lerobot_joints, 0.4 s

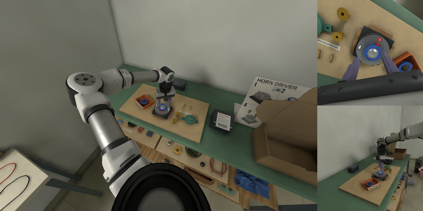R joints -47 104 105 101 81 72 113, 764 -7 885, 5 1 -100, -28 96 0, 56. Torso joints 644. Base. Camera 249 4 1434, 67 3 -74, 5 -100 0
{"j1.pos": -47.1, "j2.pos": 104.3, "j3.pos": 104.7, "j4.pos": 100.7, "j5.pos": 80.8, "j6.pos": 72.0, "j7.pos": 112.9, "grip.pos": 51, "t1.pos": 643.9, "forward.pos": 0.0, "left.pos": 0.0, "turn_left.pos": 0.0}

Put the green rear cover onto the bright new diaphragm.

{"j1.pos": -46.7, "j2.pos": 107.1, "j3.pos": 105.1, "j4.pos": 113.7, "j5.pos": 94.7, "j6.pos": 65.2, "j7.pos": 52.0, "grip.pos": 51, "t1.pos": 642.8, "forward.pos": 0.0, "left.pos": 0.0, "turn_left.pos": 0.0}
